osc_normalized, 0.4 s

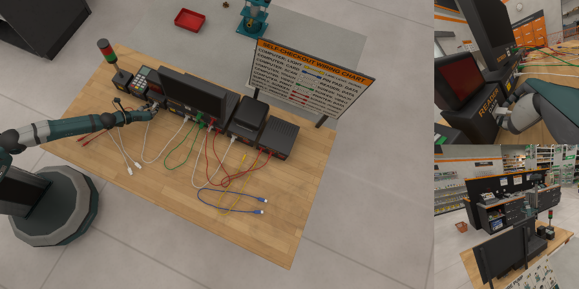R 594 716 892, -3 87 -50, 100 3 -2, 8, tips 13 31 124, 16 66 125, 6 44 63. Base. Camera 1164 274 2088, -15 31 -94, 90 44 0

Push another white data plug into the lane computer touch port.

[0.010, -0.140, 0.123, -0.001, -0.003, -0.021, 0.76, 0.011, -0.019, 0.007, -0.008, -0.008, -0.001, 0.000, -0.003, 0.054, 0.000, 0.000, -0.002]
